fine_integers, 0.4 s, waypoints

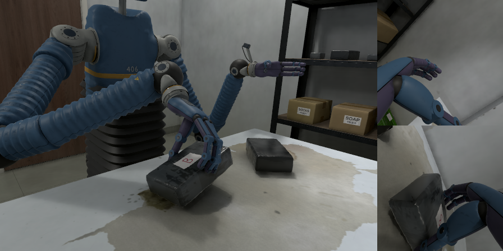R 796 -249 813, 26 -37 -89, 97 13 23, 107, tips 16 -19 142, 23 103 142, 6 103 142, -10 96 137. L 694 315 1011, 84 -53 6, -54 -84 2, 116, tips 15 27 139, 23 -111 142, 6 -111 142, -11 -111 137. Camera 1174 -593 1048, -71 64 -28, 66 75 3
79594,-24887,81284,18136,19724,-1366,10690,1561,-1852,14178,2284,10348,14229,557,10328,14203,-1030,9611,13701,69370,31531,101071,18388,-5110,19352,11620,1506,2676,13883,2306,-11088,14217,602,-11079,14211,-1055,-11149,13747

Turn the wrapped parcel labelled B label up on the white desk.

79626,-24907,78139,16506,18550,-3499,9164,1657,1645,14777,2193,7665,14168,570,8566,14112,-1033,9593,13701,69323,31587,101092,18374,-5112,19363,11620,1505,2676,13883,2306,-11088,14217,602,-11079,14211,-1056,-11148,13747
